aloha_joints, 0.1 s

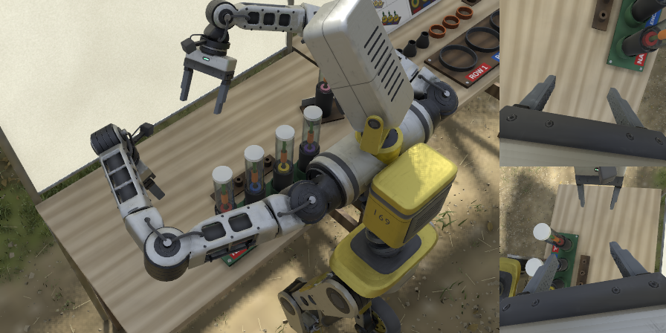R joints 115 -12 -84 48 -48 81 -43, 402 212 357, -20 53 -83, 94 34 0, 85. L joints 121 78 -111 94 -67 95 -73, 400 395 203, -1 -29 -96, -100 1 0, 85. Torso joints 416. Base. Camera -386 707 1261, 49 -39 -78, -65 -76 -3
[2.109, 1.365, -1.933, 1.637, -1.166, 1.653, -1.281, 0.77, 2.004, -0.218, -1.459, 0.845, -0.835, 1.422, -0.758, 0.77, 0.416, 0.000, 0.000, 0.000]

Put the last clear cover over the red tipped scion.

done
